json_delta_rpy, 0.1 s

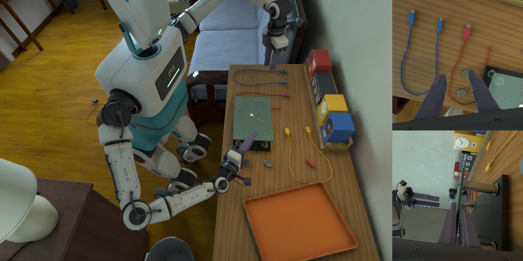R 468 -5 88, 27 96 0, 0 0 -100, 6. L 453 318 177, 1 0 -100, 59 -81 0, 44. Base. Camera 524 -527 861, -31 50 -81, 92 37 -12

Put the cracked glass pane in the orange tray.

{"right": {"position": {"x": -0.1, "y": -0.1, "z": 4.9}, "rotation": {"roll": 0.5, "pitch": -0.2, "yaw": 0.0}, "grip": 0.00}}
